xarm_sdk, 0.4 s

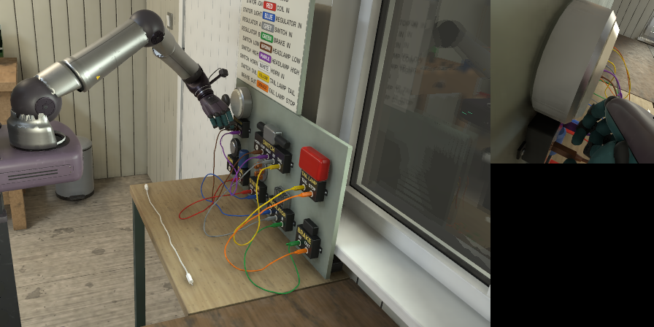R 672 114 209, 35 -18 -92, -8 -98 16, 7, tips 17 31 106, 18 63 108, 7 44 73, -10 40 66, -22 40 59. Base. Camera -85 -1220 742, 49 78 -39, 86 -50 7
arm.set_servo_cartesian([672.4, 114.2, 209.0, 170.2, -21.0, -0.9])
arm.set_gripper_position(65)
arm.move_thumb(17.4, 31.1, 106.3)
arm.move_index(17.7, 63.4, 107.7)
arm.move_middle(6.6, 43.6, 73.5)
arm.move_ring(-9.9, 40.2, 65.5)
arm.move_little(-21.6, 39.7, 58.7)
base.move(0.0, 0.0, 0.0)

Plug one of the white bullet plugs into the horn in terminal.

arm.set_servo_cartesian([626.1, 121.3, 222.2, 170.7, -21.1, 4.0])
arm.set_gripper_position(86)
arm.move_thumb(17.3, 29.1, 106.3)
arm.move_index(17.7, 64.5, 107.7)
arm.move_middle(6.5, 43.7, 73.7)
arm.move_ring(-9.9, 40.2, 66.1)
arm.move_little(-20.6, 38.7, 59.7)
base.move(0.1, 0.0, 0.0)
